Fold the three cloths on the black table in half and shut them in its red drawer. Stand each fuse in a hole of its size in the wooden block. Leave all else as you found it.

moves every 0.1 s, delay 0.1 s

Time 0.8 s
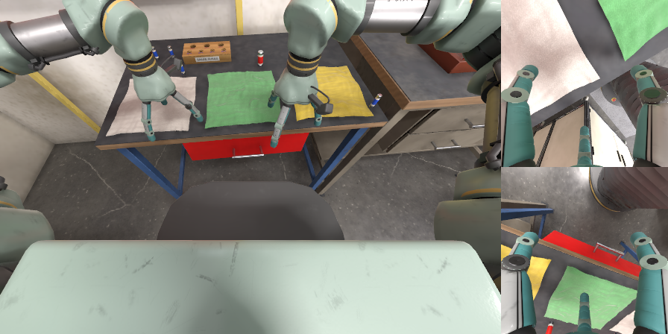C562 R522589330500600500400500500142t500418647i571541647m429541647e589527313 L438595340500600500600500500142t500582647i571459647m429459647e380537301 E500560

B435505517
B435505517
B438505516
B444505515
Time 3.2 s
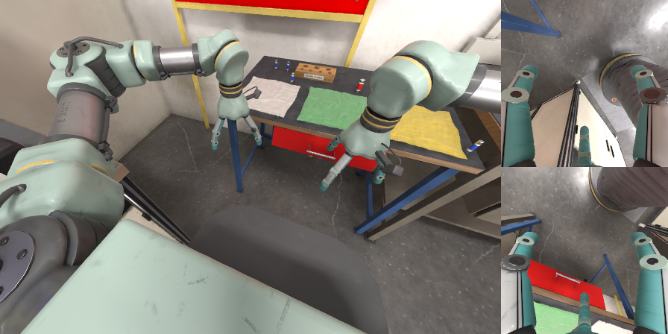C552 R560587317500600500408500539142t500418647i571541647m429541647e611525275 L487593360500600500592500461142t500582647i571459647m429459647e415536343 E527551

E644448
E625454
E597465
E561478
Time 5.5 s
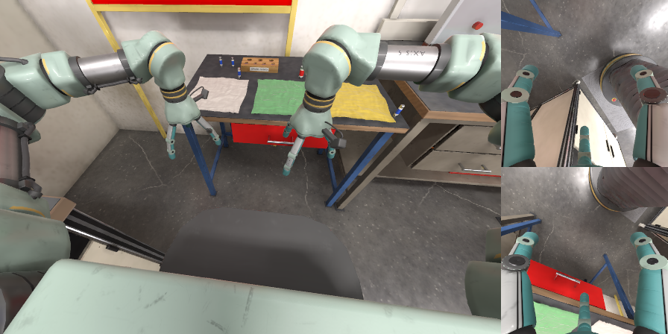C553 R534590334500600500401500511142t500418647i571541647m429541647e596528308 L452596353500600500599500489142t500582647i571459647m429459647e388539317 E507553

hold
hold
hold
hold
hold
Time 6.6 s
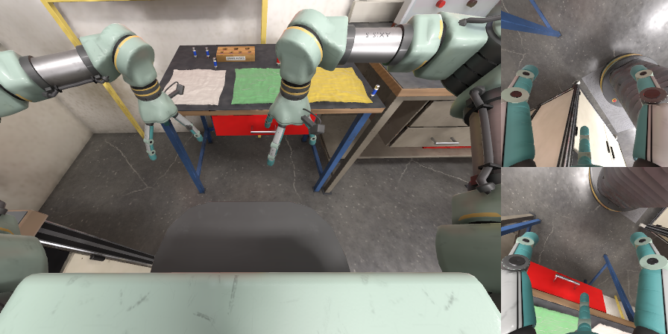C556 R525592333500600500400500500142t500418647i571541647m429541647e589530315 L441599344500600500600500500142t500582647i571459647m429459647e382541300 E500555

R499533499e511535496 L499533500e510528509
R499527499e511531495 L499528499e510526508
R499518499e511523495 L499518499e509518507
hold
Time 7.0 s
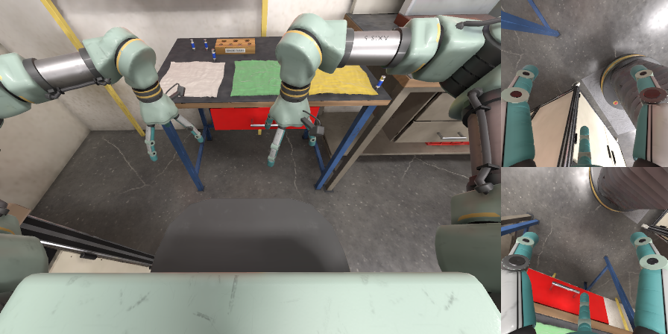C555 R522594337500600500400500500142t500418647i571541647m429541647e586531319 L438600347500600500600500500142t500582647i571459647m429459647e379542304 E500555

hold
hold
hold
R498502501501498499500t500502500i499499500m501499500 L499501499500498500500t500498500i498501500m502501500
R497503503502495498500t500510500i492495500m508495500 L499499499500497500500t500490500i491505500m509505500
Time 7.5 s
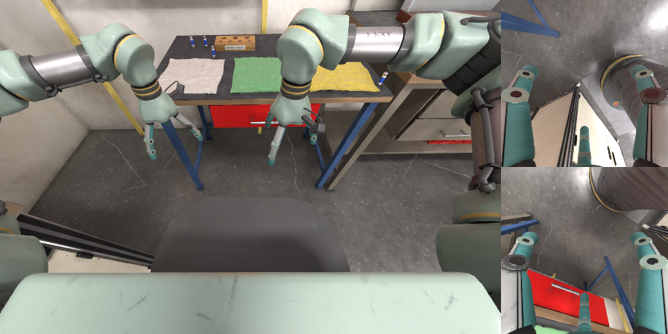C555 R520593333500600500400500499142t500418647i571541647m429541647e584531315 L436599343500600500600500500142t500582647i571459647m429459647e377542299 E500555

R496503506503492497500t500512500i490494500m510494500 L499497499500495500500t500488500i490506500m510506500
R496504508503489497500t500511500i491495500m509495500 L499495500500493500500t500489500i490506500m510506500
R496505510504487496500t500507499i491495499m509495499 L500493500500491500500t500493500i491505500m509505500
R495506512505485495500t500506500i491495500m509495500 L500492500500489500500t500494500i490506500m510506500
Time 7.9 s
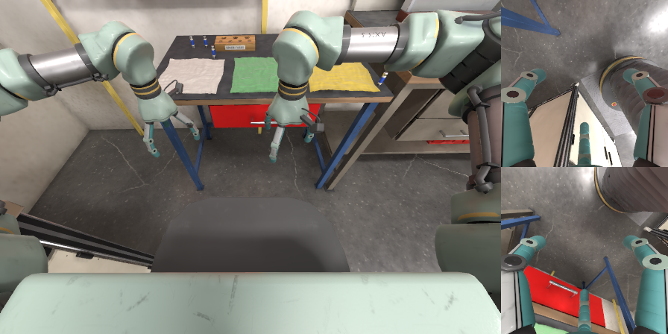C555 R519593334502600502400502492124t500430647i561535647m439535647e582530315 L436598342500600500600500505124t500570647i561465647m439465647e377542299 E500555

R495506513505484495500t500505500i491495500m509495500 L500492500500489500500t500495500i490506500m510506500
R495506513506484495500t500506500i490494500m510494500 L499492500500488500500t500494500i490505500m510505500
R495507513506483495500t500507500i490494500m510494500 L499492500500489500500t500493500i490506500m510506500
R495507513506483494500t500508500i490494500m510494500 L500491500500489500500t500492500i490506500m510506500
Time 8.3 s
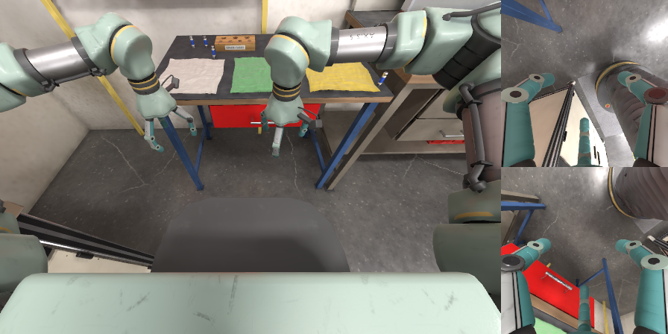C555 R518595339506599508403508476104t500437647i551529647m449529647e578529316 L436595343500600500599500517102t500563647i549472647m451472647e378541299 E500555

R495507513505483494500t500508500i490494500m510494500 L500491500500489500500t500492500i490506500m510506500
R495507513505483494500t500508500i490494500m510494500 L500491500500488500500t500492500i490506500m510506500
R495506513505484495500t500508500i489494500m511494500 L499492500500488500500t500491500i490506500m510506500
R495506513506484495500t500508500i489494500m511494500 L500492500501488500500t500492500i495503500m505503500
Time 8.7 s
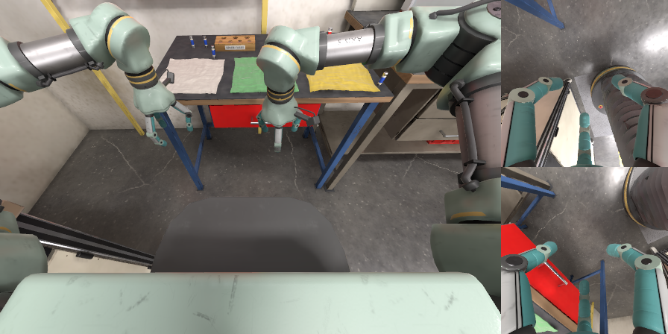C555 R517597343510598516410516459079t500447647i539522647m461522647e575528317 L436592343499600500596501529077t500553647i538478647m462478647e378539299 E500555

R495506513506484495500t500511500i489494500m511494500 L500492500501489500500t500489500i495503500m505503500
R495506514506483495500t500512500i495497500m505497500 L500491499500489499500t500488500
R495507513505483495500t500512500i495497500m505497500 L499491500500489499500t500498499i498501499m502501499
R495507513505483495500t500512500 L499491500500488499500t500492498i487507496m513507496
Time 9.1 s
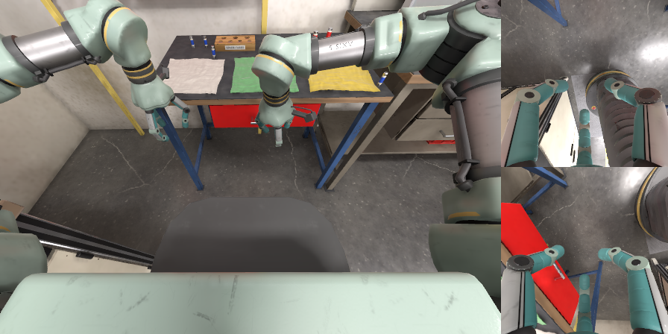C555 R516599348512596524420523445053t500459647i527516647m473516647e572527318 L437589343500600500591500541059t500541647i531482647m469482647e379538299 E500555

R495507513505483494500t500504499i493496498m507496498 L499491500500488500500t500496500i499500500m501500500
R495506513506483494500t500512496i482490492m518490492 L500492500500488500500t500492499i492504498m508504498
R495506513506484495500t500503499i497498499m503498499 L500492500500489500500t500484496i485509494m515509494
R496506513506484495500t500511497i491495496m509495496 L500492500500489500500t500500501i504498501m496498501
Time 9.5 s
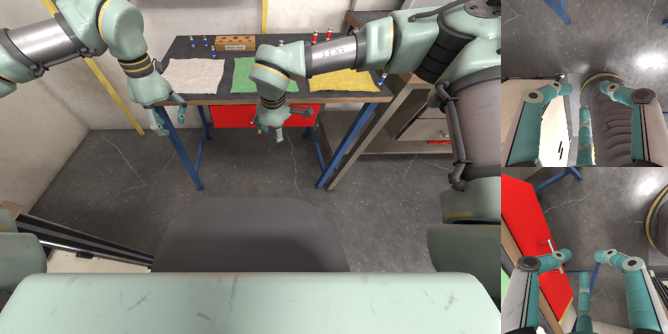C555 R515601353513594531433531432034t500470646i519511645m481511645e570527318 L437586343500600500585500553046t500534646i525485646m475485646e379537299 E500555

R495507513505483495500t500498502i510506504m490506504 L499491500500489500500
R495507513505483495500 L499491500500489500500t500508502
R496507513506483494500 L499491500500488500500
R496506513506483495500 L500491500500488500500t500501500
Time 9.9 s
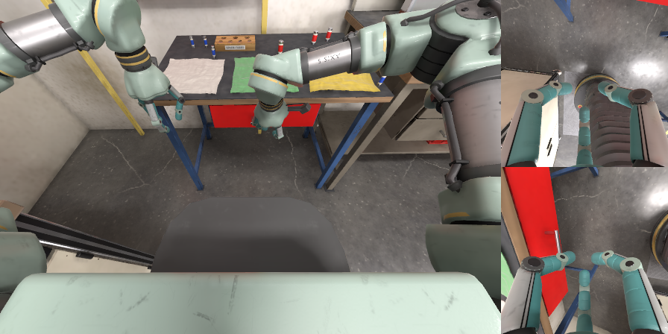C555 R513603357511591539449539424032t500474646i520512645m480512645e568527319 L437583344500600500578500563048t500533647i527484646m473484646e379535299 E500555

R496506513506483495500 L500491499500488500500
R496507513505484495500 L500491499500489500500
R495507513505484495500 L500492500500489500500
R495507513505484494500 L499492500500489500500
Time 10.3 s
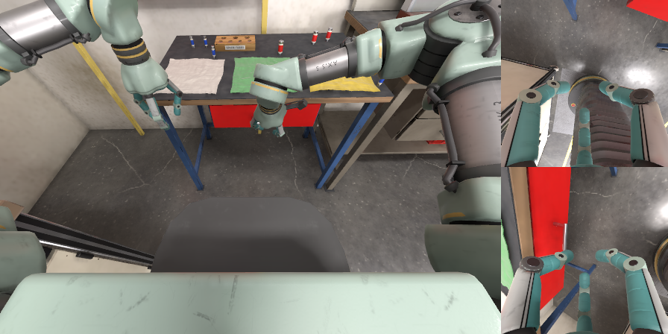C555 R512605362508588546466546418040t500472646i524514647m476514647e568528319 L437580344500600500569500573051t500534647i529483647m471483647e380534300 E500555

R495506513506483494500 L499492500500488500500
R496506513506483495500 L499492500500489500500
R497506513506484495500 L499492500500489500500
R497506511505486496500 L500492500500490500500
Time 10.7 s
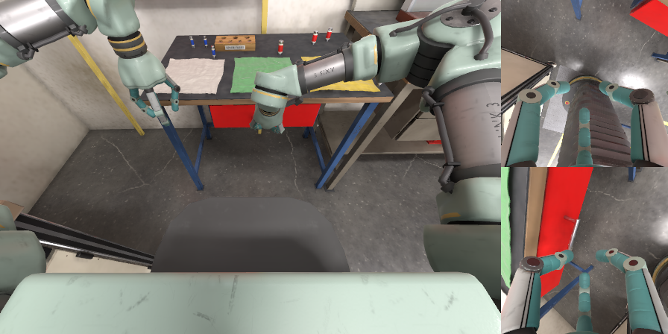C555 R511606366505585552482552416040t500472646i524514647m476514647e568529319 L437577344500600500560500580051t500534647i529483647m471483647e381533300 E500555

R497505509504489496500 L500494500501492500500
R497504507503491497500 L499496499501494500500
L499498499
L499499499500498500500
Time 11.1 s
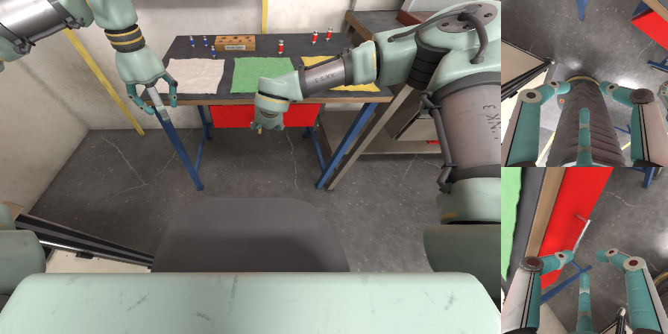C555 R510608370501582557498557418040t500472646i524514647m476514647e568531320 L438574344500600500551500586051t500534647i529483647m471483647e381532300 E500555

L499500499
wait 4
R498500499 L498502498
hold
hold
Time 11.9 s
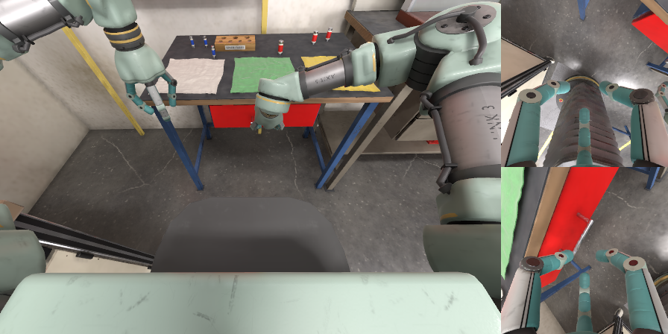C555 R510608371500582557500557418040t500472646i524514647m476514647e569531320 L438574344500600500549500587051t500534647i529483647m471483647e381531300 E500555

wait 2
R499502500
R499503501501500500500
R499505503e508504499
R499506504502500500500
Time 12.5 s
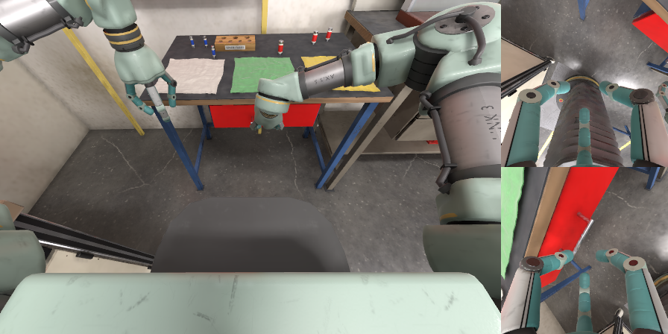C555 R510608371500582558500558418040t500472646i524514647m476514647e568531320 L437574344500600500549500587051t500534647i529483647m471483647e381532300 E500555

R499506505
R499506504502499500500
R499506504
R499506504502500500500
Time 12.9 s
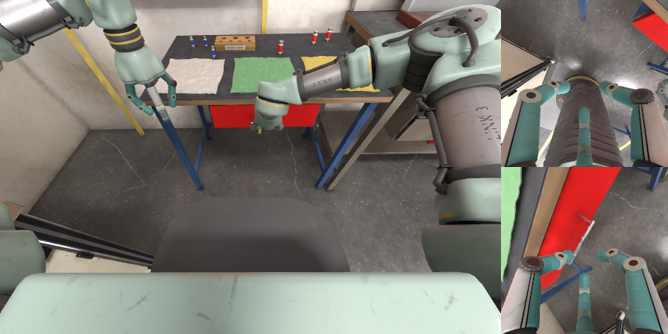C555 R510610372500581559501559419040t500472646i524514647m476514647e568532320 L437574344500600500549500587051t500534647i529483647m471483647e381532300 E500555

R500506505
R499506505502500500500
R499506505
R499506504502500500500
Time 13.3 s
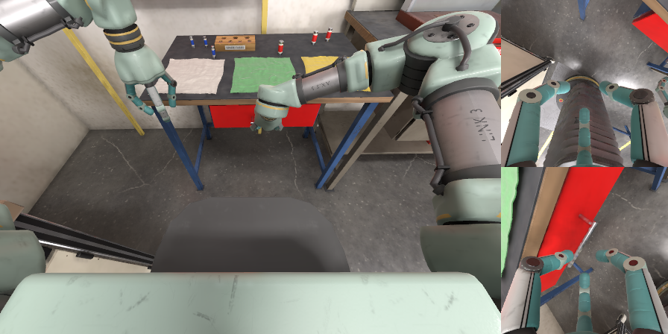C555 R510612374499580560501560420040t500472646i524514647m476514647e567534321 L437574344500600500549500587051t500534647i529483647m471483647e381532300 E500555

R499506504502500500500
R499507504502500500500
R499507504502500500500
R499506504
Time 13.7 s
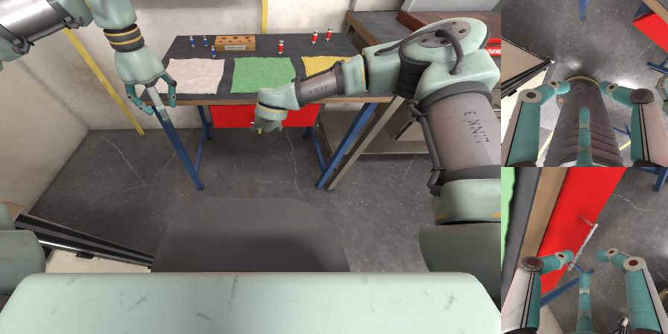C555 R510614376499579562501562421040t500472646i524514647m476514647e567536321 L437574344500600500549500587051t500534647i529483647m471483647e381532300 E500555

R499506504502500500500
R499506505
R499506505
R499506505501500499500
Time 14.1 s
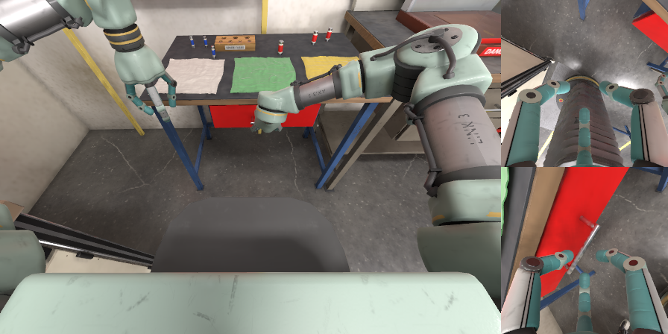C555 R510616377499577563500563423040t500472646i524514647m476514647e567538321 L437574344500600500549500587051t500534647i529483647m471483647e381532300 E500555

R499506504
R499507504501500500500
R499507504
R500507504
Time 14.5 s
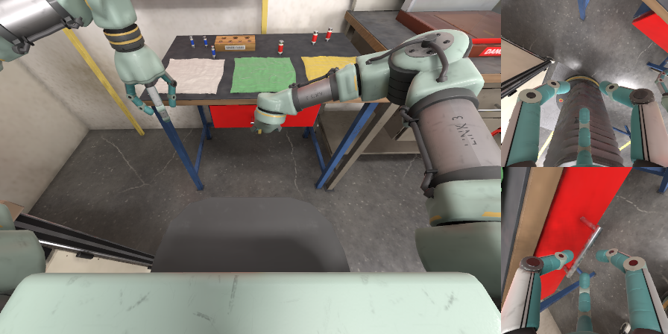C555 R510618379500577564501564423040t500472646i524514647m476514647e566539322 L437574344500600500549500587051t500534647i529483647m471483647e381532300 E500555

R500506505
R499506504
R499506504
R498506504
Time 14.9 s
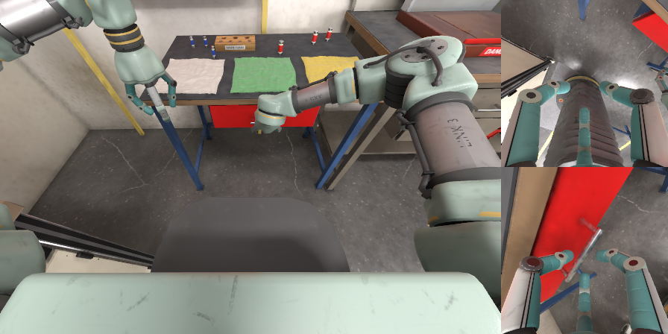C555 R510620381499577564501564423040t500472646i524514647m476514647e566541322 L437574344500600500549500587051t500534647i529483647m471483647e381532300 E500555

R499506504
R499506504
R499505504
R499504503
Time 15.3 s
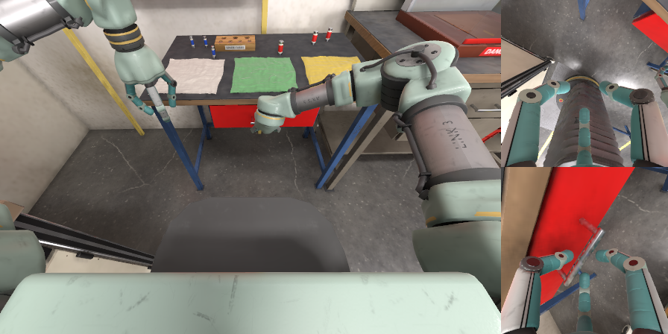C555 R510622382499577564501564423040t500472646i524514647m476514647e566543322 L437574344500600500549500587051t500534647i529483647m471483647e381532300 E500555

hold
hold
hold
Rt500505500i496498500m504498500
hold
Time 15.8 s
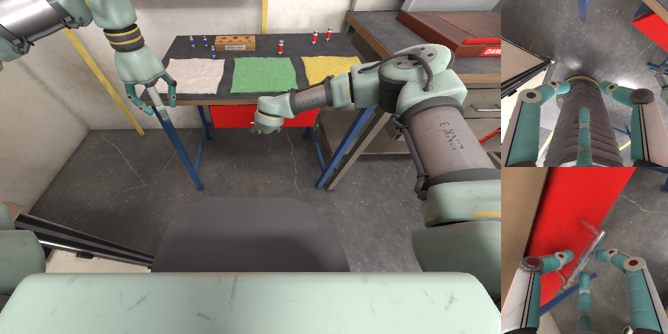C555 R510622383499577564501564423040t500472646i524514647m476514647e565544322 L437574344500600500549500587051t500534647i529483647m471483647e381532300 E500555

Ri496497500m504497500
Rt500505500i496497500m504497500
Ri496497500m504497500
Rt500504500i496498500m504498500
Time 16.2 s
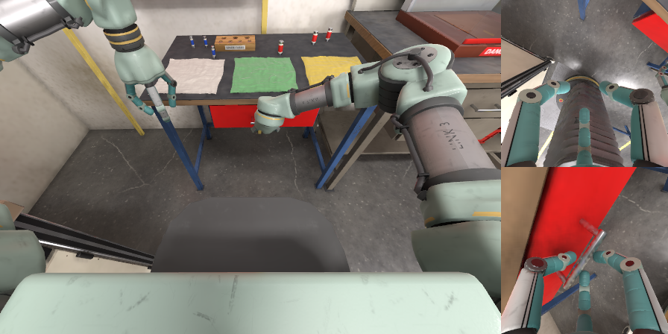C555 R510622383499577564501564423030t500478646i520511647m480511647e565544322 L437574344500600500549500587051t500534647i529483647m471483647e381532300 E500555

Rt500505500i495498500m505498500
Ri495498500m505498500
Rt500505500i495497500m505497500
Rt500499500i495497500m505497500
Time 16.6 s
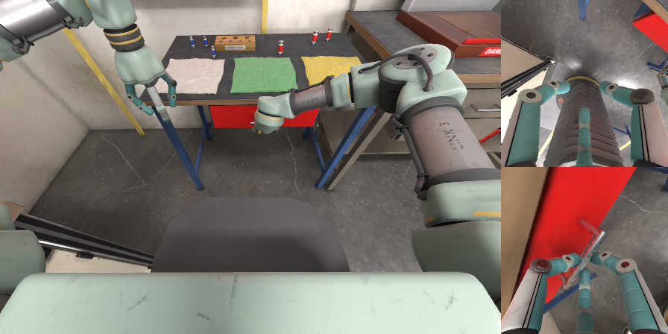C555 R510622383499577564501564423018t500483647i515509647m485509647e565544322 L437574344500600500549500587051t500534647i529483647m471483647e381532300 E500555

Ri495497500m505497500
Ri495497500m505497500
Ri495497500m505497500
R499500499i495497500m505497500
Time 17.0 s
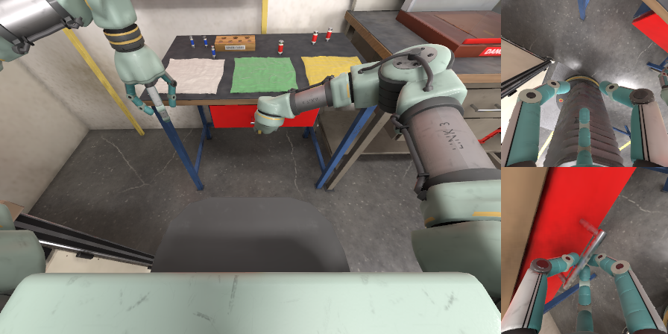C555 R510623383499577564501564423011t500482647i510506647m490506647e565544322 L437574344500600500549500587051t500534647i529483647m471483647e381532300 E500555

Rt500502499i498498498m503498498
Rt500515494i483490488m517490488
Rt500525486i471483475m529483475
Rt500530481i466480466m534480466
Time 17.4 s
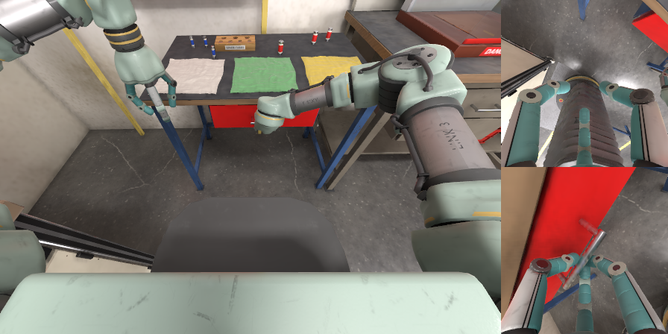C555 R510623383499577564501564423005t500483646i507504647m494504647e565544322 L437574344500600500549500587051t500534647i529483647m471483647e381532300 E500555

hold
Ri468482468m532482468
hold
hold
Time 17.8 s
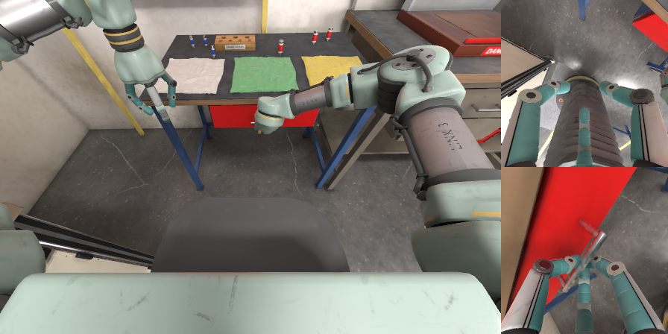C555 R510623383499577564501564423000t500487645i505502645m495502645e565545322 L437574344500600500549500587051t500534647i529483647m471483647e381531299 E500555

R498496495
R498496493
R498496489
R498496485
R499496480
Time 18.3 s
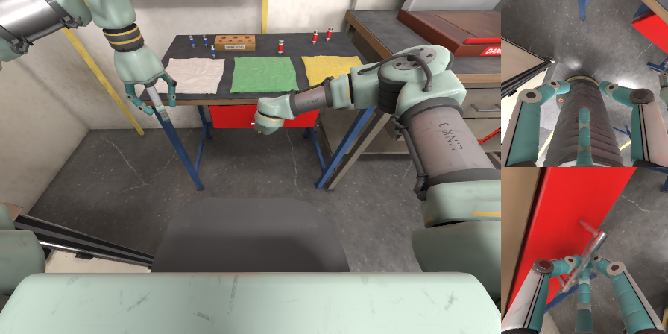C555 R510623382499577564501564423000t500487645i505502645m495502645e565544322 L437574344500600500549500587051t500534647i529483647m471483647e381531299 E500555

R499496476
R498496474
R498496473
R498496472
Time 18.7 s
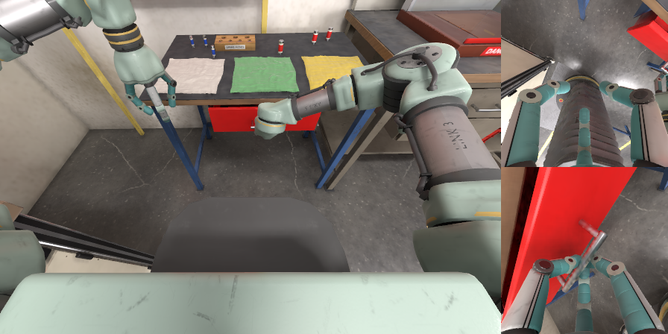C555 R510623376499577564501564423000t500487645i505502645m495502645e567544321 L437574344500600500549500587051t500534647i529483647m471483647e381531299 E500555

R498497471
R498497471
R499497471
R499496472
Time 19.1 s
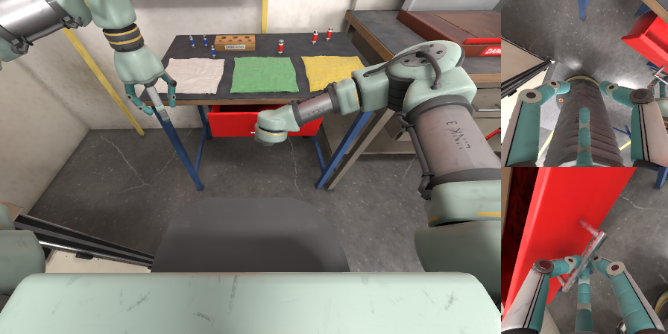C555 R510623368499577564500564423000t500487645i505502645m495502645e567543321 L437574344500600500549500587051t500534647i529483647m471483647e381531299 E500555

R498496472
R498496472
R498497471
R498497471
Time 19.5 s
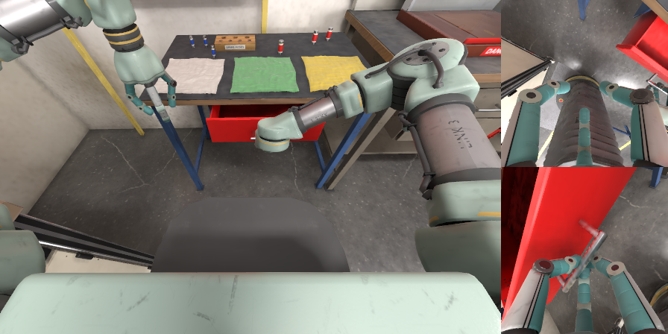C555 R510623361499577564501564423000t500487645i505502645m495502645e568542321 L437574344500600500549500587051t500534647i529483647m471483647e381531299 E500555

R498497471
R498497471
R498497471
R498497471
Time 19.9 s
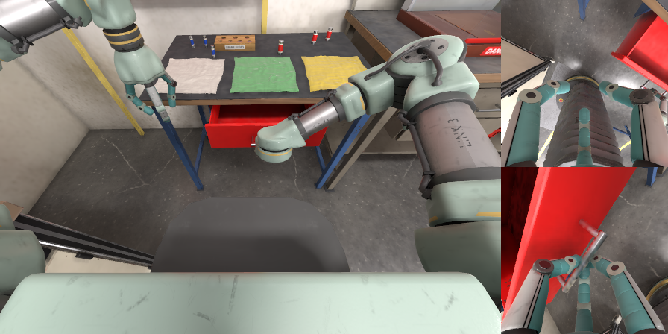C555 R509623361500577564500564423000t500487645i505501645m495501645e566540329 L436574352500600500550500587051t500534647i529483647m471483647e380531307 E500555

R498497471i468483469
R498497471
R498497471
R498497471
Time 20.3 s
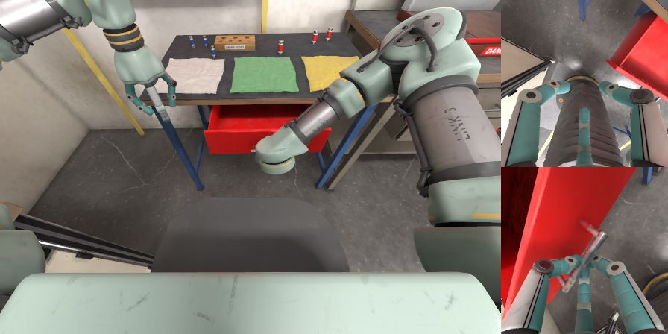C555 R509623353500577564500564423000t500487645i505501645m495501645e558533329 L436574352500600500550500587051t500534647i529483647m471483647e380531307 E500555

R498497471
R498496472
R498496478
R498496486500500499500
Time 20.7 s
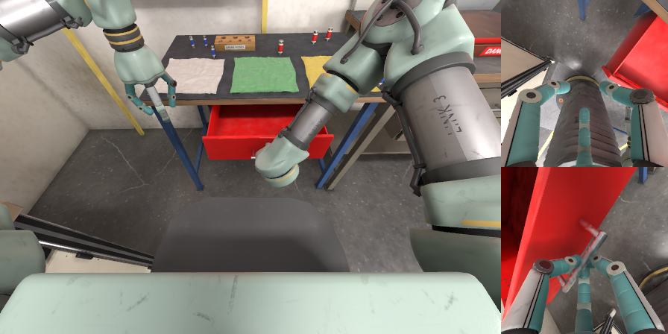C555 R509623346500577564500564423000t500488645i505501645m496502645e546523327 L436574352500600500550500587051t500534647i529483647m471483647e380531307 E500555

Rt500525483
hold
hold
R498496495500500500500e488483492
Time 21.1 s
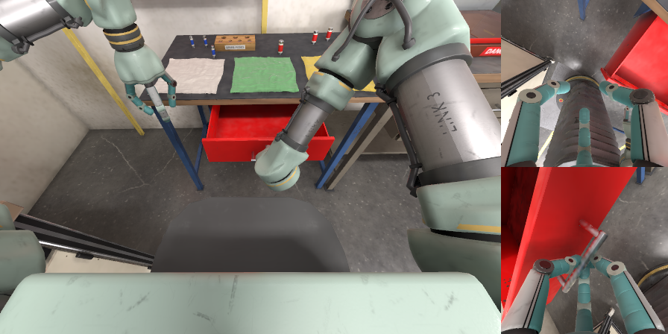C555 R510623336500577564501564423000t500488645i505502645m496502645e542520318 L437574344500600500549500587051t500534647i529483647m471483647e381531299 E500555

R498497493499500500500e493485494
R498497490498499500500e501489496
R498497488497500500500e516498501
R498497487496500500500e523501503
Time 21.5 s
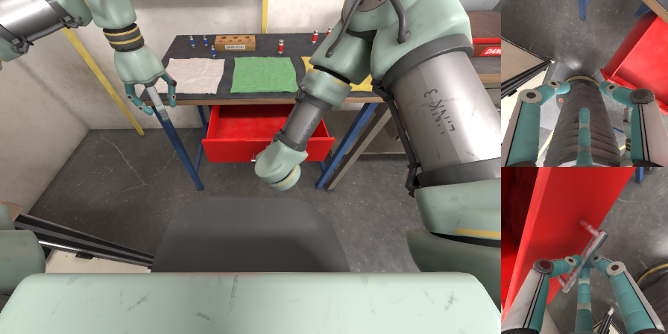C555 R511623335500578563501563422000t500488645i505501645m496501645e538517317 L437574344500600500549500587051t500534647i529483647m471483647e381531299 E500555

R498497487496500500500e524502503
R498497487496499500500e524503503
hold
R498497492
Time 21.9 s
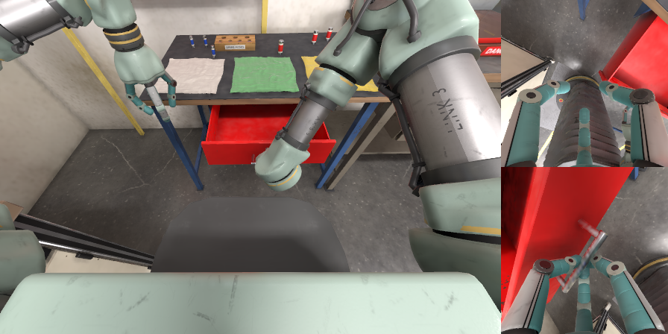C555 R510623333500580560500560420000t500488645i505501645m496501645e541518317 L437574344500600500549500587051t500534647i529483647m471483647e381531299 E500555

L498501498
R498497495500500500500
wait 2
R499500499
hold
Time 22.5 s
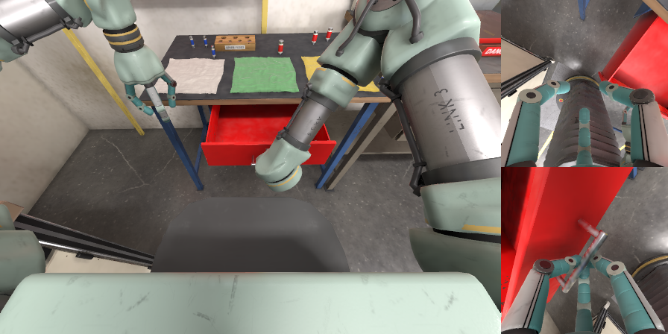C555 R510624332499581559500559419000t500488645i505501645m496501645e542519318 L437575344500600500549500587051t500534647i529483647m471483647e381532299 E500555

Rm532483469
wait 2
R499500499
Rm531484469
Ri469484469
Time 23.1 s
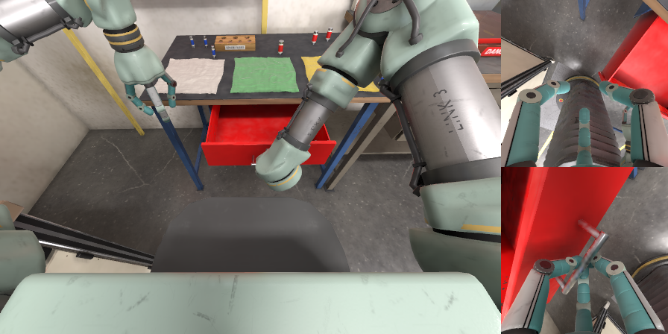C555 R511624333499581559501559419000t500489644i505500645m495500644e542519318 L437575344500600500549500587051t500534647i529483647m471483647e381532299 E500555

Ri470484470m530484470
R499500499t500522485i471485470m529484470
Rt500522484m528485470
Ri472485470
Rt500521484i473485471m527485471
Rt500520485i474485472m526485472
Rt500515489i481489479m519489479
Rt500498498i501500495m499500495
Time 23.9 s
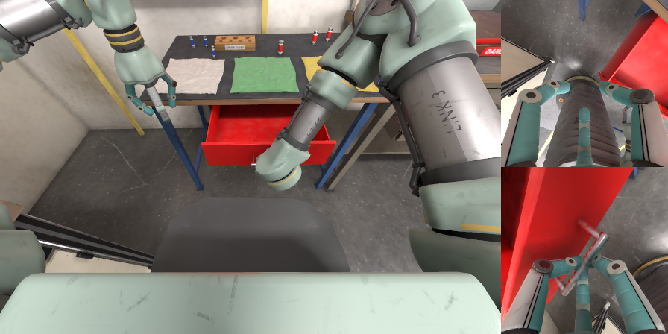C555 R511625333499581559501559419000t500490643i505499643m495499642e543520318 L437575344500600500549500587051t500534647i529483647m471483647e381532300 E500555

Rt500482503i522512504m478512504
Rt500478504i528515505m472515505
Rt500481504i525514506m475514506
Rt500492502i511508502m489508502
